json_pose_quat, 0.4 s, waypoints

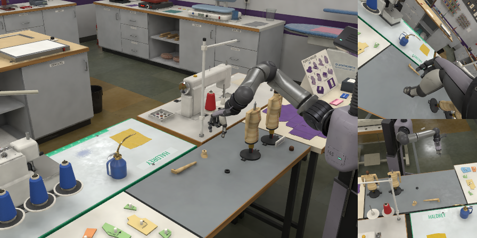R 476 -285 1106, 12 7 -99, 27 -96 -3, 34, tips 12 8 104, 13 72 105, 5 37 62, -8 34 55. Base. Camera 1187 836 1795, -39 -81 -43, -90 44 0
{"arm": {"position": [0.476, -0.285, 1.106], "rotation": [0.025, -0.988, -0.137, -0.063], "gripper": 0.034, "thumb": [0.012, 0.008, 0.104], "index": [0.013, 0.072, 0.105], "middle": [0.005, 0.037, 0.062], "ring": [-0.008, 0.034, 0.055]}, "base": [0.000, 0.000, 0.000]}

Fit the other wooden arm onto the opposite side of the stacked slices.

{"arm": {"position": [0.476, -0.284, 1.106], "thumb": [0.013, 0.007, 0.104], "index": [0.013, 0.071, 0.105]}, "base": [0.006, -0.021, 0.059]}
